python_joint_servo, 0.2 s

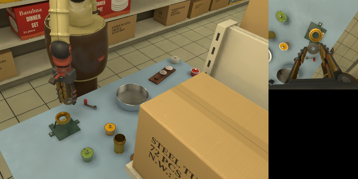R joints 53 36 11 111 2 22 -159, 345 -412 175, 0 1 -100, -97 -24 -1, 49. Torso joints 409. Base. Camera 1043 -973 977, -39 66 -64, 82 56 8
arm.servo_j([0.926, 0.627, 0.195, 1.939, 0.029, 0.383, -2.771])
arm.gripper.move(0.049)
torso.move(0.409)
base.move(0.000, 0.000, 0.000)

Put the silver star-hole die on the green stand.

arm.servo_j([0.967, 0.656, 0.194, 1.903, 0.002, 0.389, -2.772])
arm.gripper.move(0.039)
